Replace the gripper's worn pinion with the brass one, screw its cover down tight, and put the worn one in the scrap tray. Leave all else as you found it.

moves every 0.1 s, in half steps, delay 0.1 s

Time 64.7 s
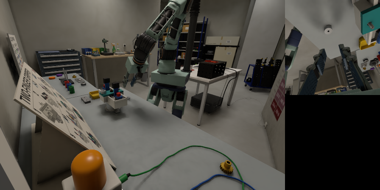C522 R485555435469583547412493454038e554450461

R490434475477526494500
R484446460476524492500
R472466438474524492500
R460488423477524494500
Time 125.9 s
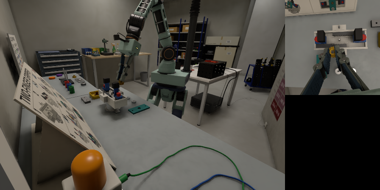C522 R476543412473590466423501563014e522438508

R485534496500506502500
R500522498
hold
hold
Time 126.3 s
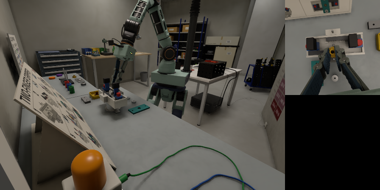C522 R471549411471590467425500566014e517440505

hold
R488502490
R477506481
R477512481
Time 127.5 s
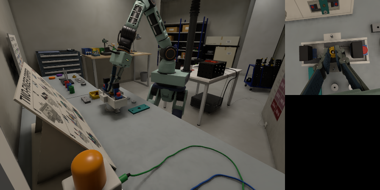C522 R467557407471590467425500566014e510444500

hold
hold
R500500500500500500500
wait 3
R500500500500500500515
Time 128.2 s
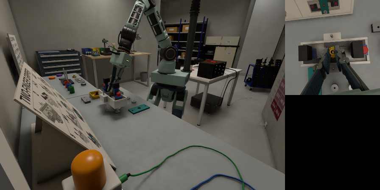C522 R467557407471590467425500566014e510444500

R500500500500500500514
hold
hold
R500494500
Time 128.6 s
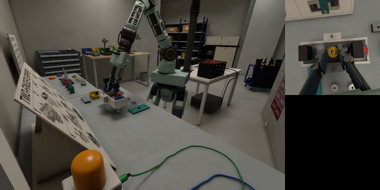C522 R467557407471590467425500566028e510444500

R502474502
R511460508500500498504
R531456519502502498500
R553466530502504500510
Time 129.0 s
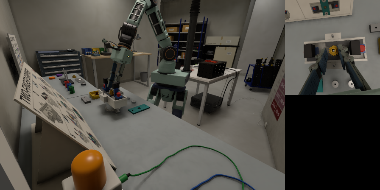C522 R470550410471590467425500567032e515441504

R578482534502506500500
R592496530502508498512
R600502519504508497500
R600504506504508497515
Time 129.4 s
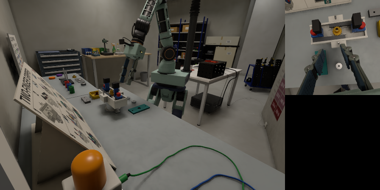C522 R488547416470590470429500570049e534435506

R603510496503508495500
R592526492503508495509
R572556493503508495500
R550576494502508498500
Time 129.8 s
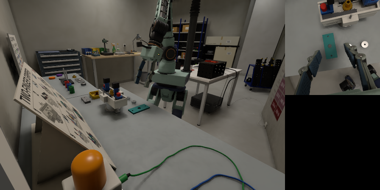C522 R508553415470592474434500575064e537435502

R526584498502508498500
R512576498
R502558502500504498500
R500536502
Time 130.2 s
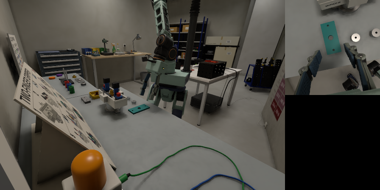C522 R512570414470592476437500578064e527440490

R500516500
R502504500500500498500
hold
hold
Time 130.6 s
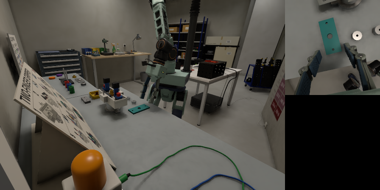C522 R512572415470592476437500578064e526440489

R493512493500500500503
R486522490
R486526490
R493522493500500500495e477516481
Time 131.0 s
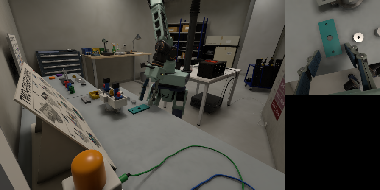C522 R510575413470592476438500578067e523443485

R497522496
R498520500
R500512500
hold
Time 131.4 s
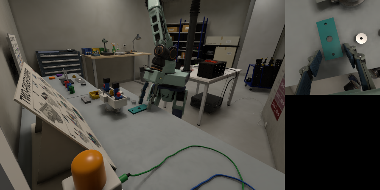C522 R509579412470592476437500578062e520445482

hold
R500498500500500500460
R500500500500500500460
R500500500500500500460
R500500500500500500460
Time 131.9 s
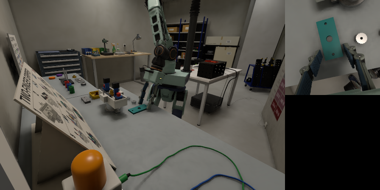C522 R509579412470592476437500578056e520445482

R500500500500500500490
R500500500500500500490
R500500500500500500490
hold
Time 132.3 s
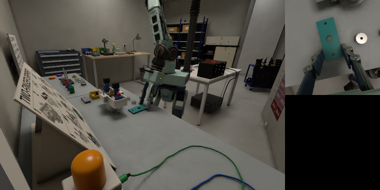C522 R509579412470592476437500578048e520445482

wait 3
R500478500
R500452500
R500428500
R498412500
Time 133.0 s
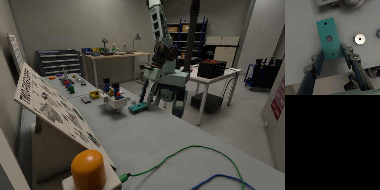C522 R509572413470592476437500578048e524441489

R495402505
R492404513
R478422538
R462444557
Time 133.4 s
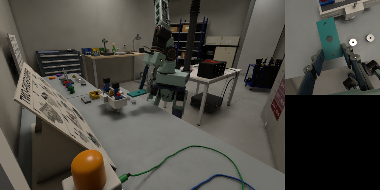C522 R508552415470592476437500578048e540434503

R440470558
R422490547
R412500510
R412500471
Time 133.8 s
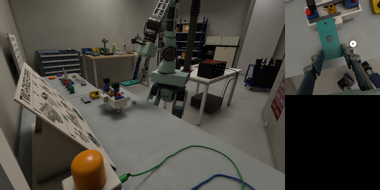C522 R494547426471593476437500578048e545433507

R417500450500502502500
R429504448
R447506458
R463510471
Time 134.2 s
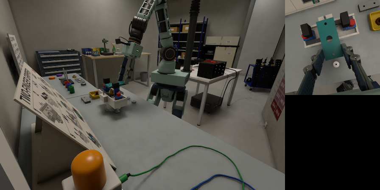C522 R477547416471593477438500578048e523438503

R483506484
R497502494
hold
hold
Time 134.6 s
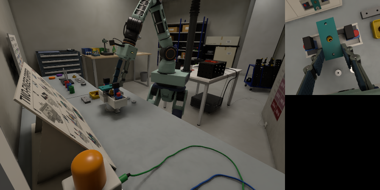C522 R474548413470592476438500578048e521439501

R500504500
R502508500
R502512500
R502514500
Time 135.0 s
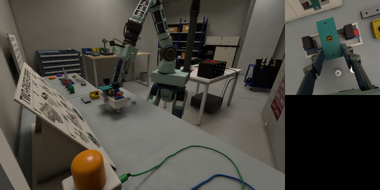C522 R474550413470592476438500578048e520440501

R500516500
R500518500500502500500
R500516500
R500514500
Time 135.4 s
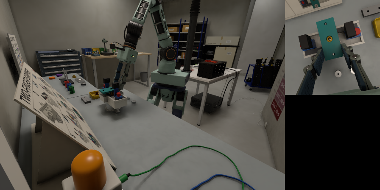C522 R474553413470592476439500579048e519440499

R500512500
R500510500
R500508500
R500506502
